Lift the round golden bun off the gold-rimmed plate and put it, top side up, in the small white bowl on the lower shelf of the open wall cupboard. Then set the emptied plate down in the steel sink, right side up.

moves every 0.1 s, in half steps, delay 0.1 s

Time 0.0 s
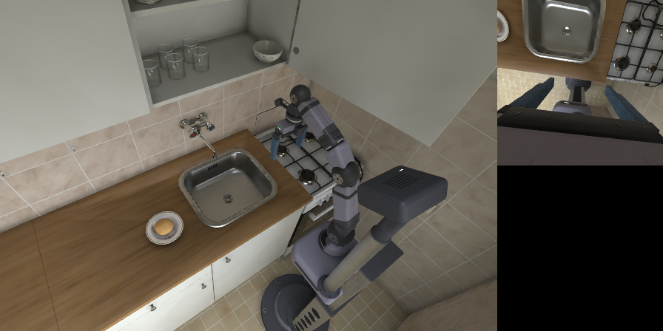C550 R554709445499600501582500557128e596678396

hold
R491506496502496501500
R475516490505492503500
R454528483508486508500
R432542476511478512500
R418550470514474515500
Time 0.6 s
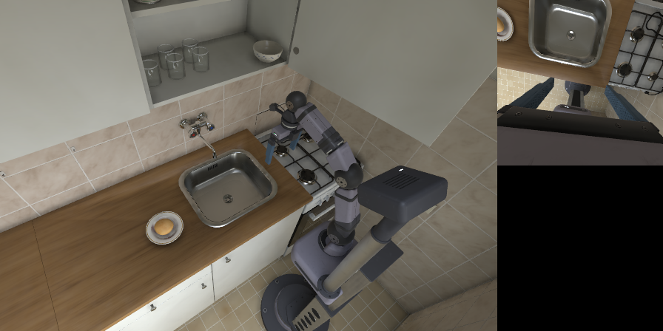C550 R547713443495600505577501563128e598677392

R411554467515472517500
R408554466513474517500
R406554465513474519500
R406556465511476520500
R408554464511476520500
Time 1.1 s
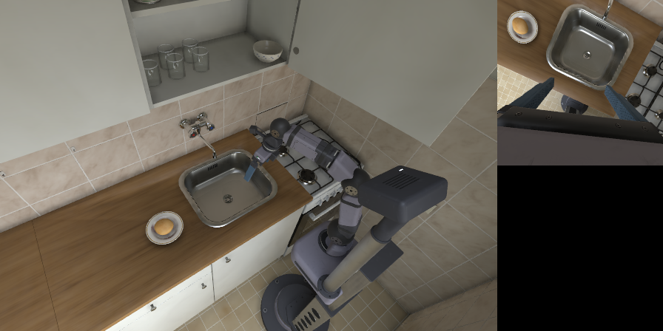C550 R523728434478596514559501581128e601675384

R406554465511478520500
R406554465510480522500
R406554465510480522500
R406554465510480522500
R406554465509482520500
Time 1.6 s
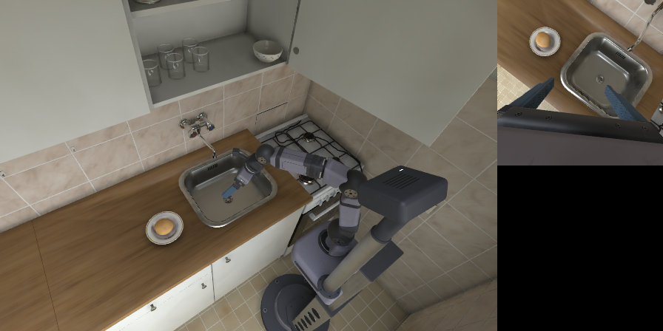C550 R498743424458589518542502591128e598675383

R406554465507484521500
R406554463508484523500
R407554462508484523500
R408552464506486523500
R408554464506486523500
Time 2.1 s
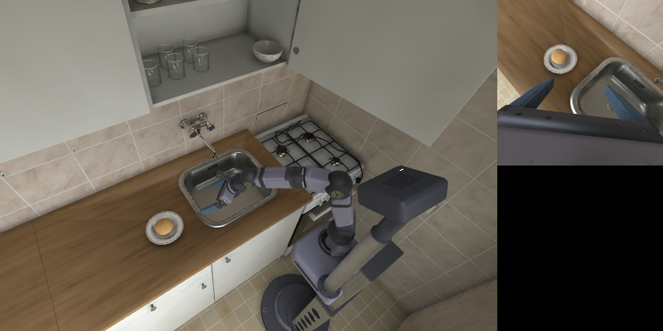C550 R473757414440578516528501596128e587678384

R406554463506488523500
R406552463506488523500
R410550464506488521500
R417548466506490521500
R433538472503492518500
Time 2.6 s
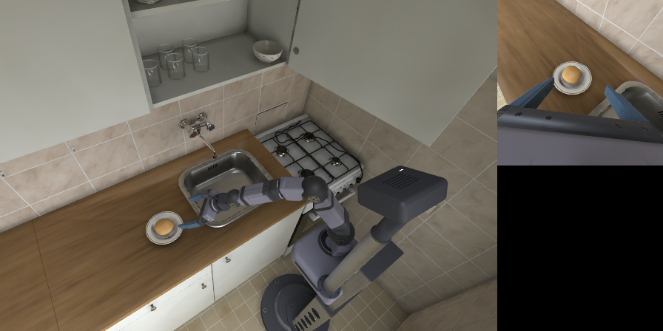C550 R448771404424564512516500599128e569687384

R451526480501496512500
R472514489502498508500
R491506496501498504500
hold
R500500500
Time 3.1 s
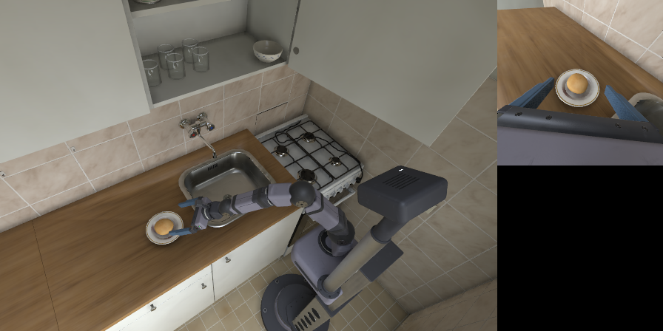C550 R439776400419557511513500599128e561694384

hold
hold
R498504501500500500492
R486514502501500502500
R469526502501500504480
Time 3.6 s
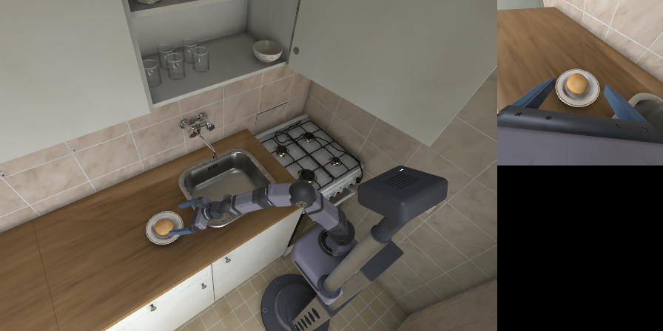C550 R439776400419557511513500599120e560695384

R447544501500500508500
R433558503501500512493
R435566503503498510500
R445562504502498506500
R459548502499500504500
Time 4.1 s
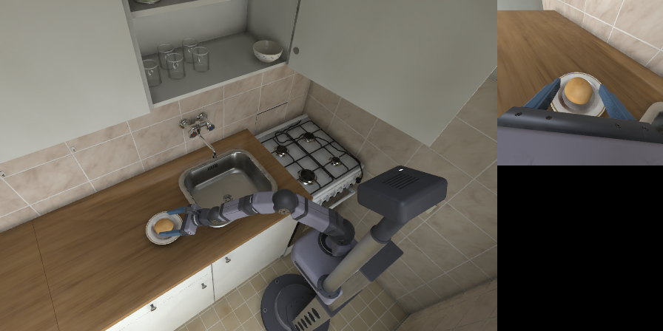C550 R424790401415551511512500599097e549710385

R474534503
R488518501501500502500
hold
hold
R500500500500500500484
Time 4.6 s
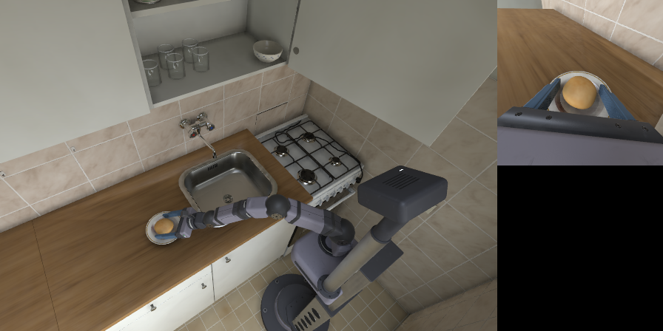C550 R419797401414550511513500599097e543720386

hold
hold
hold
R500498500500500500480
hold
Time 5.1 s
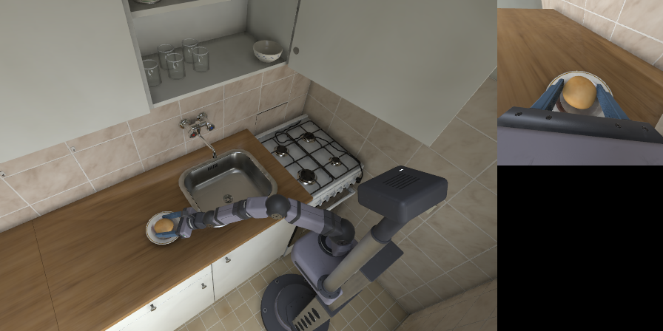C550 R419797401414550511513500599068e543720386

R500500500500500500497
hold
hold
hold
R500498500
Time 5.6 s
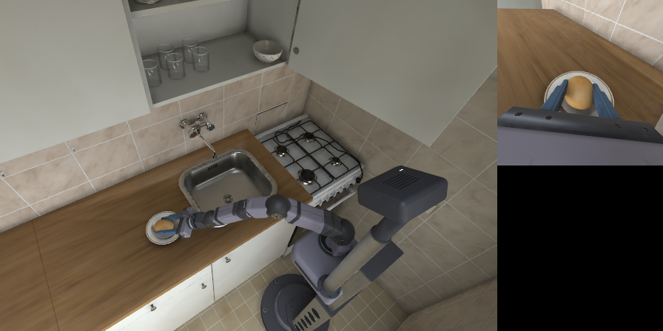C550 R419797401414550511513500599060e543720386

R500488500e500488500
R500476500e500476500
R500464500e500464500
R500454500e500456500
R500446500e502450499
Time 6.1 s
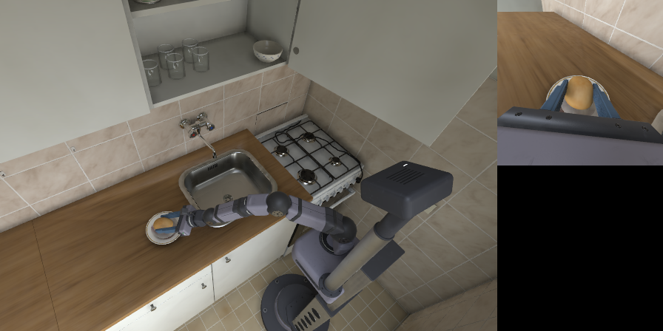C550 R419790401414550511513500599060e543715386

R500448500e502452499
R500456500e500456500
R500458500e500458500
R500460500e500460500
R500462500e500460500
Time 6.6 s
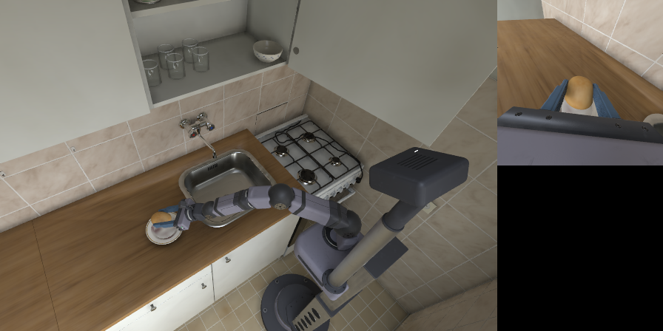C550 R419777401414550511513500599060e544702385

R500458500e500458500
R500458500e500458500
R500458500e500458500
R500456500e500458500
R500458500e500460500
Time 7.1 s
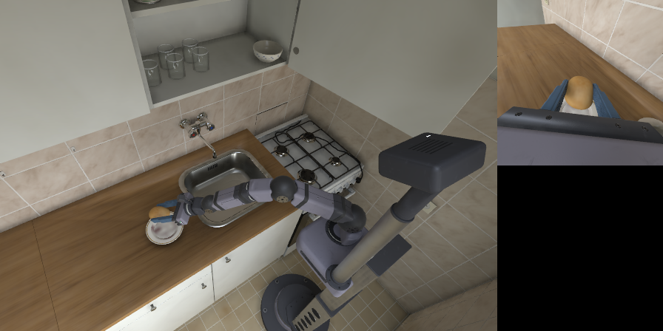C550 R419766401414550511513500599060e544691386

R500464500e500462500
R500464500e498462501
R500468500e498464501
R500478500e498472501
R500490500
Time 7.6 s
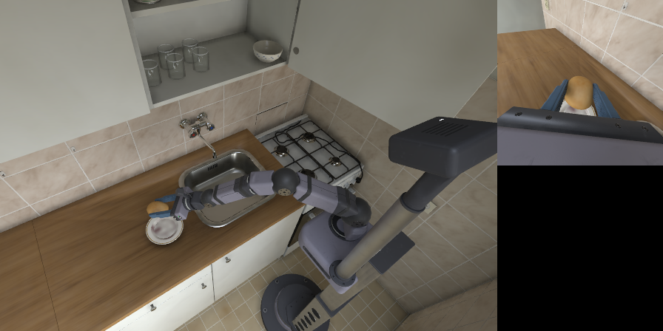C550 R419756401414550511513500599060e544680386

hold
hold
hold
hold
R512486507
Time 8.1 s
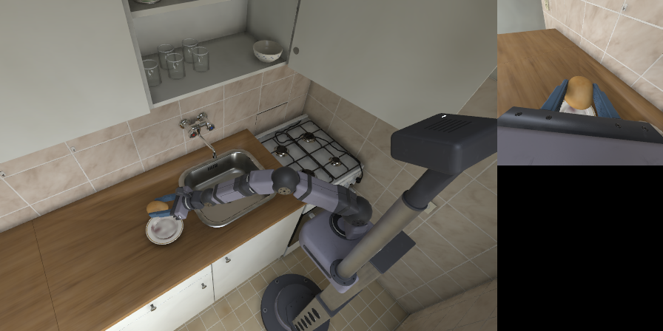C550 R419756401414550511513500599060e543679386

R525470516501502502500
R542448526501506502500
R557434535501508502500
R564422539501508504500
R567420543501508502500
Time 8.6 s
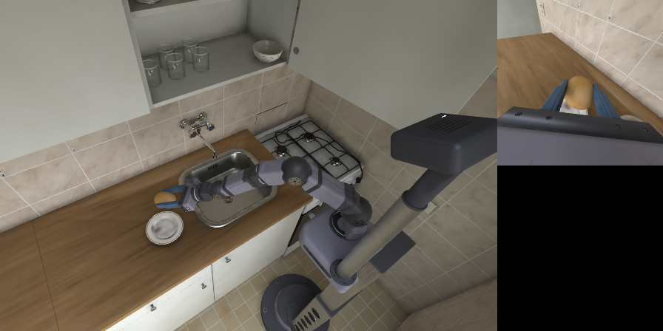C550 R429744407414548515517500599060e550667387

R565418545501508502500
R567420543501510502500
R567420543501510504500
R565420545501510504500
R566420547501510502500
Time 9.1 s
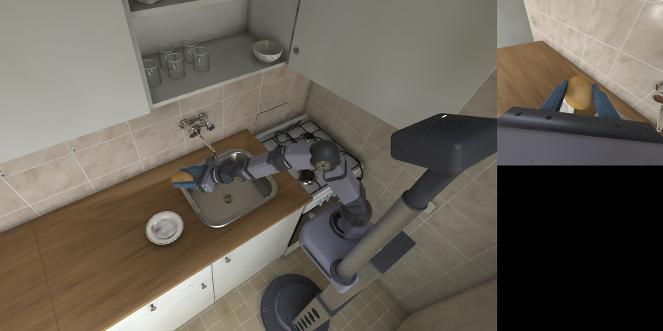C550 R448722419414545522525500597060e568648388

R566420547501512502500
R566420547501512502500
R566420549501512502500
R565420551501512504500
R565422549503514503500
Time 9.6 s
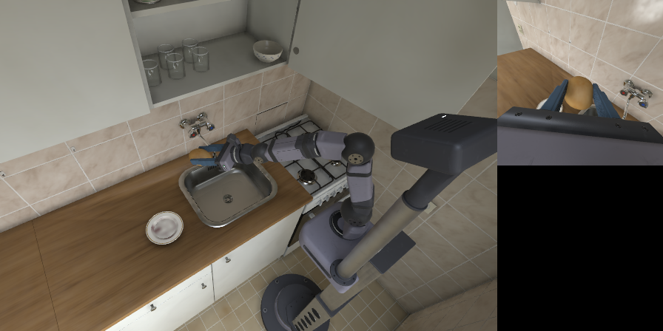C550 R466700431415543531535500594060e588637385

R565422551503514503500
R564420554501514502500
R564420556501516502500
R564420556503516503500
R566422555503516503500
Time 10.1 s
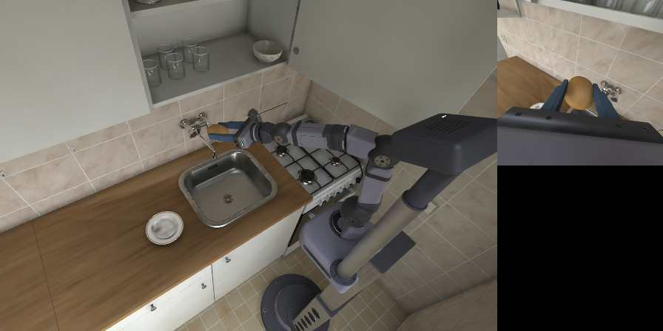C550 R483679445419540543547500588060e605633380

R567422557503516503500
R565420558501516502500
R565422558501518502500
R563422558503518503500
R563422558503518503500
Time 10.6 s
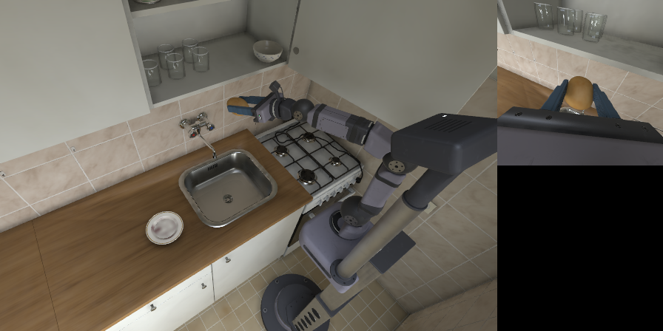C550 R501658460425537555560500580060e614633375

R565422560503518503500
R565424560502520501500
R563422560502520501500
R563422560503520503500
R563424560505518503500
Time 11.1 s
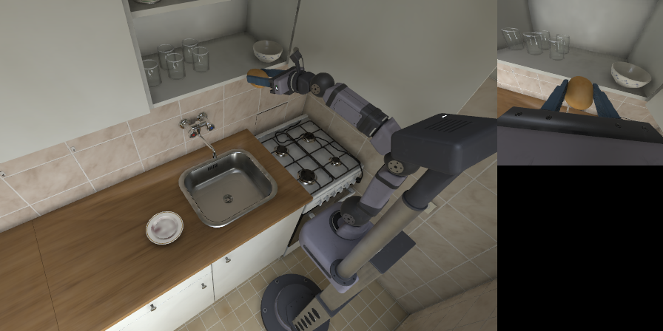C550 R518636475435534568572500569060e615633374

R563424560504518501500
R560426557502518501500
R553434552503518503500
R541450539503514503500
R527466524502508501500
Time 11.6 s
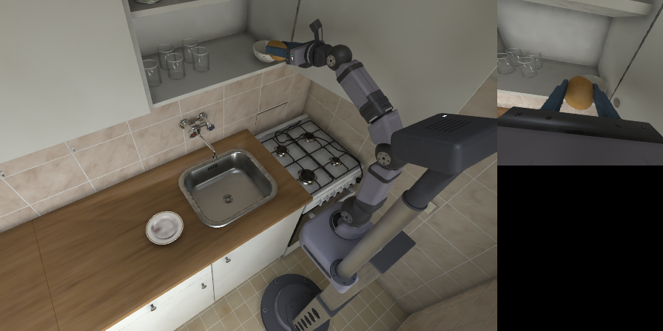C550 R534617490446531578582500557060e610633379

R513484511502504499500
hold
hold
hold
R497504511498506501500
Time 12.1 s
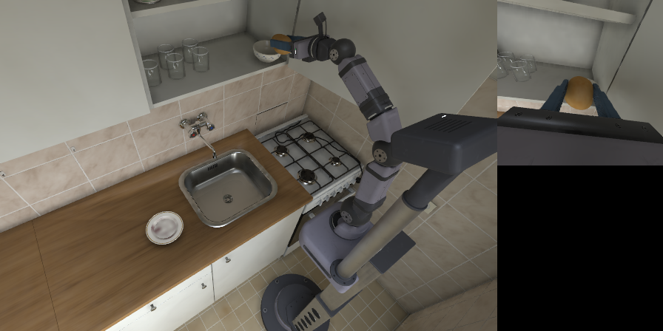C550 R537614492448530580584500555060e609633381

R492512527496510499500
R487524545491518496500
R482532558488524493500
R478536568488524493500
R477540570488522495500
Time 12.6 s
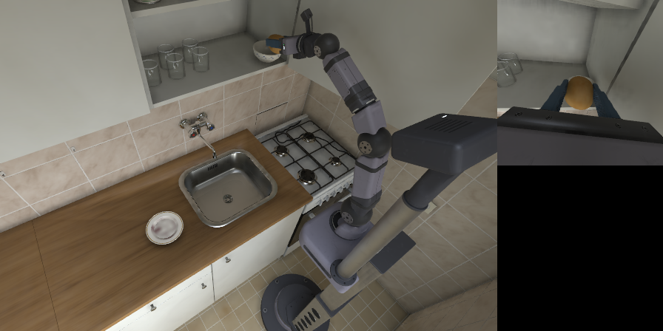C550 R534620502461538584591500542060e601635391

R481542563491516496500
R483538554495510497500
R488532542498504499500
R490530534
R493524522498500499500
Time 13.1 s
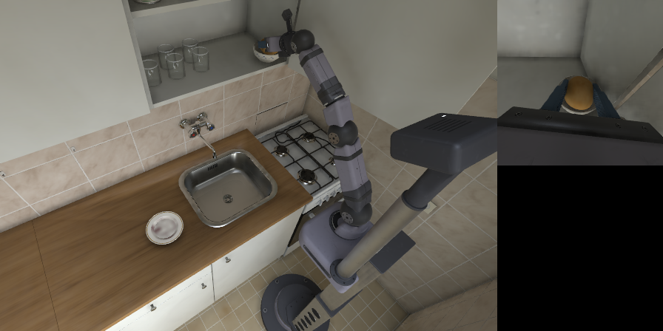C550 R529630517471545584595500532060e586646410

R497518513
R497512505
R500502500500500500508
hold
hold
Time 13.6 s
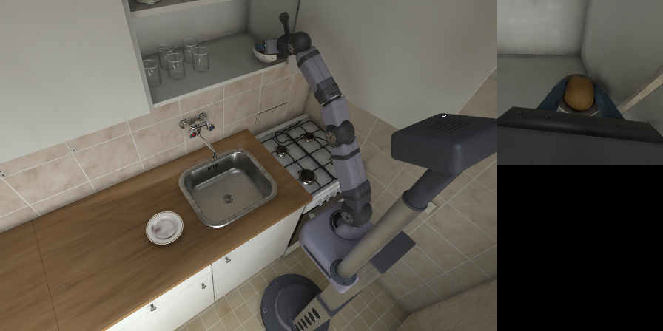C550 R528634520472546584595500532068e585648413

hold
R500500500500500500507
hold
hold
hold
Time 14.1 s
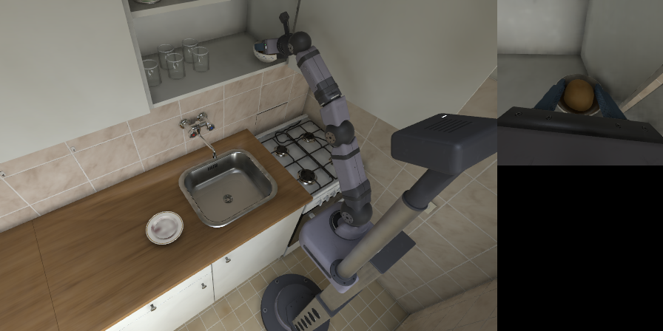C550 R528634520472546584595500532075e584648413

R503488489502500501500
R509472473
R517460446504494501500
R518458427504486501500
R522466410504476501500
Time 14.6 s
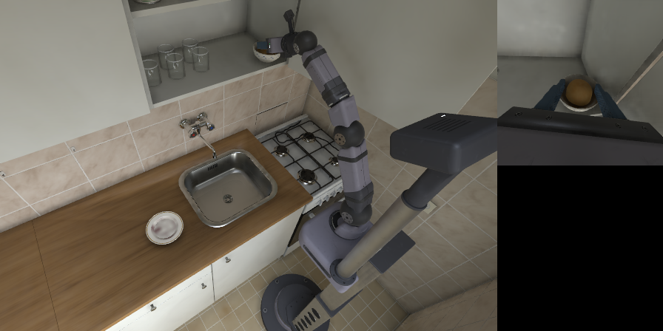C550 R530628512469544584594500535075e589643406

R521480399504468501500
R507506401505466497500
R491534409506466490494
R470564425506468484500
R457582439510470481500
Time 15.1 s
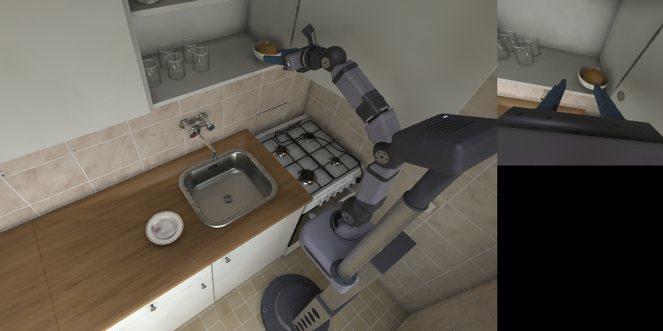C550 R532628487447540575580493560069e609633381

R451590447511472480500
R454590450512474482496
R453590448512474482500
R453590448512474482500
R454590450512474482500
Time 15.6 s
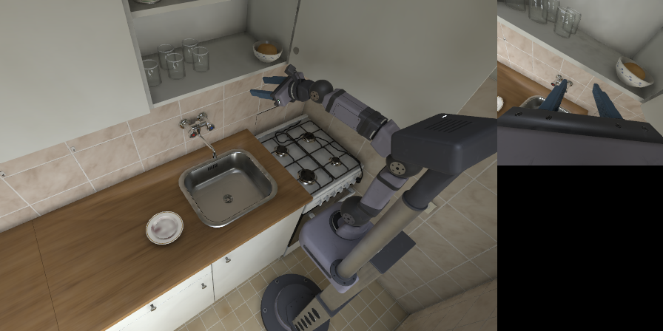C550 R519652472437542565560473575065e616633372

R454590450514474482495
R451590449514474484500
R451588447514474484500
R453588448514474484500
R453590448515474486495
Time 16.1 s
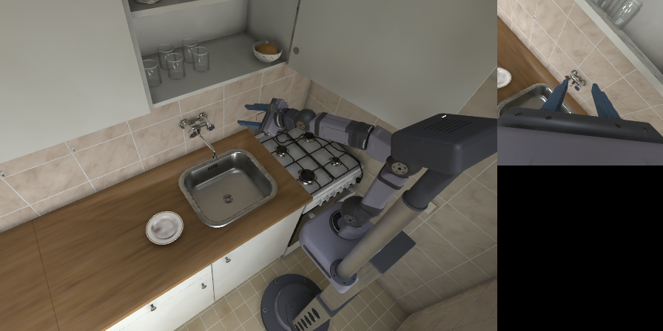C550 R506676459430544555535454581060e616633373

R453590448515474488500
R453588446517474487500
R452588444517474485500
R452588444517474487496
R452590444517474487500
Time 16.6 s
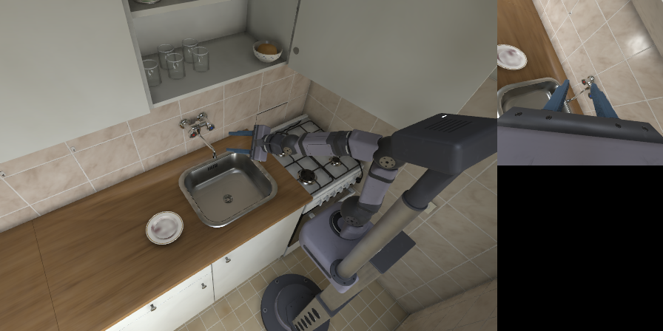C550 R494701445423546545508438578051e608633379

R453588446517474487500
R453588448518474489500
R455588448518474491495
R455588448518474491500
R455588448518474491500
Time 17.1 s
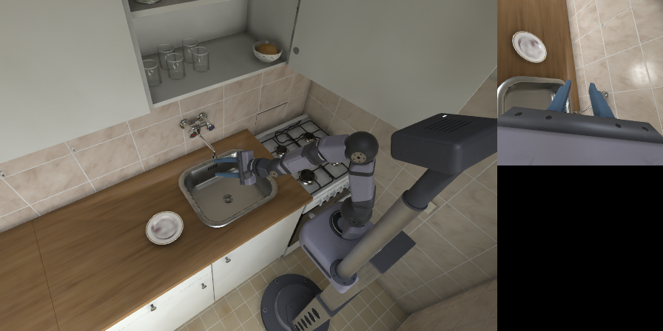C550 R482725431419547534484426565046e590637386

R456588449518474491500
R456588449518476491496
R456586449518476491500
R456588449519476493500
R456588449519476493500
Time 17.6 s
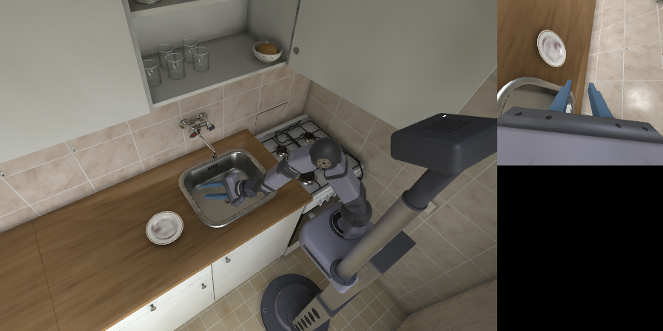C550 R469749418416549524464418545042e569648390

R458588449521476493494
R458588449521476494500
R458588451519476495500
R459584453517478494500
R462574458517480495500
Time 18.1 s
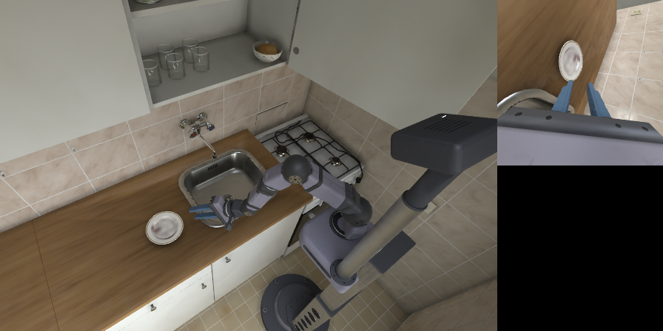C550 R457773404415551515452414519036e550666388

R473554468514486496500
R484536479508490498500
R493516489
hold
R500500500500500500500
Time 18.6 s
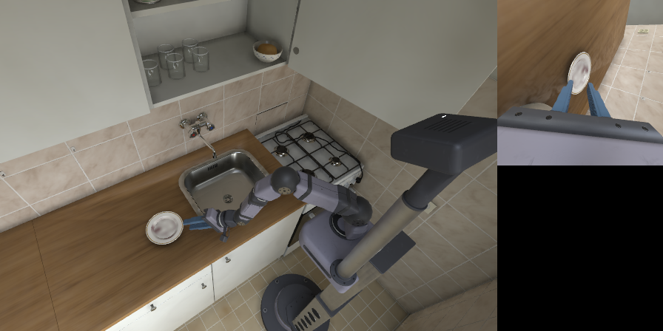C550 R451784398415552511449414507036e543679386

hold
R499502502
R494512502500500506500
R490526503501500512500
R486538502503500518500
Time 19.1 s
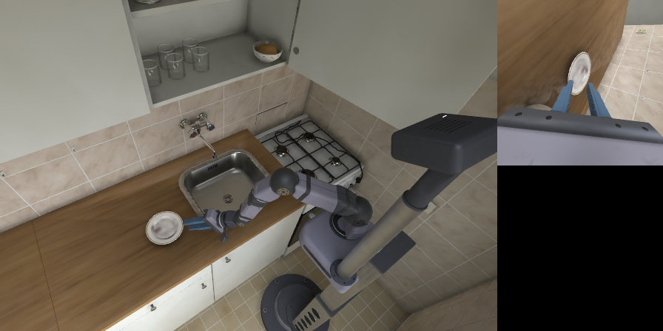C550 R451786398414549511451413507036e543680386

R482544503504500522500
R478544504504500522500
R474536505503500518500
R474520503501500512500
R474508503
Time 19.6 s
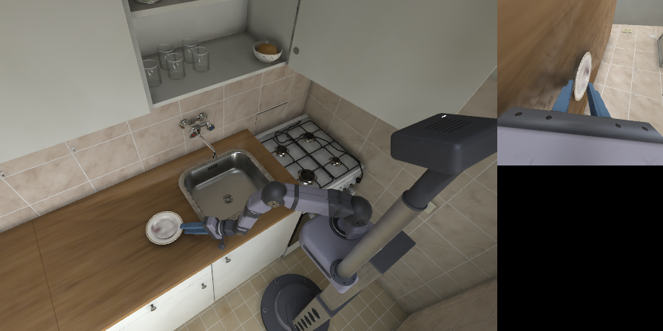C550 R445797399406533512467406504036e538701387

R474502503501500502500
R476502504501500502500
hold
R496500501
R500500500
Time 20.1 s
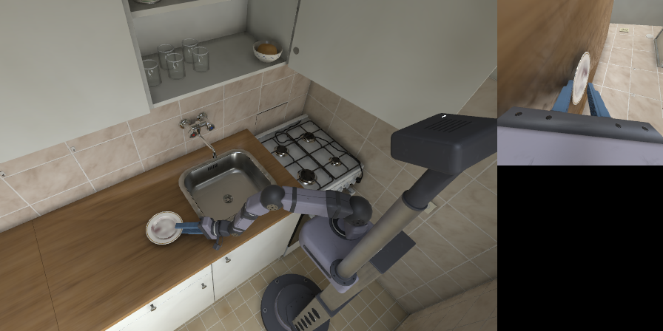C550 R439797399406531512470405504036e538706387

hold
R500500500500500500465
hold
hold
hold
